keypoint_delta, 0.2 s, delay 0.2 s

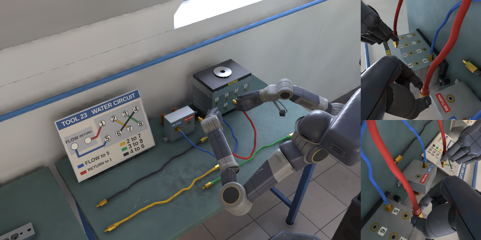R 271 1047 1281, -40 58 71, -81 12 -57, 2, tips 17 36 124, 16 61 125, 7 46 62, -10 43 55, -22 42 51. L 105 1051 1166, -52 58 63, -81 -12 -57, 3, tips 17 -35 124, 15 -60 126, 7 -45 63, -10 -43 55, -22 -42 51. Base. Camera 1220, 0 67 75, 100 0 0

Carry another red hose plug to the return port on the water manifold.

R479570531495501497502500502t503533484i507468484m500500500r500500501l500500500 L479571531503501503496500498t501474489i505526489m500500500r500500500l500500500 B500500500
